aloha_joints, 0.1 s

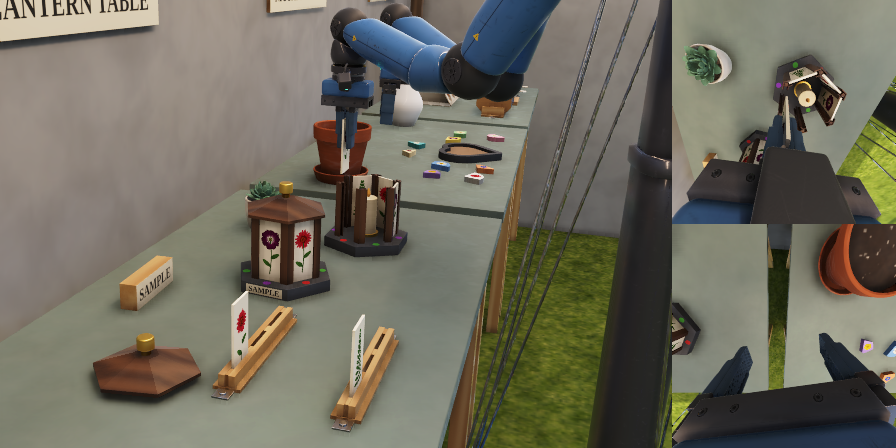R joints 40 11 103 0 -110 135, 408 -490 215, 5 -4 -100, 9 -99 5, 94. L joints -44 30 75 0 -105 -55, 463 -149 214, 0 0 -100, -99 14 0, 7. Torso joints 845. Base. Camera 279 1402 538, 12 -94 -30, -99 -14 4
[-0.761, 0.521, 1.305, 0.000, -1.830, -0.954, 0.08, 0.696, 0.198, 1.799, 0.000, -1.928, 2.353, 1.00, 0.845, 0.000, 0.000, 0.000]

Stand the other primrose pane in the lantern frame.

[-0.770, 0.542, 1.248, 0.003, -1.788, -0.945, 0.00, 0.695, 0.197, 1.802, 0.000, -1.930, 2.354, 1.00, 0.845, 0.000, 0.000, 0.000]
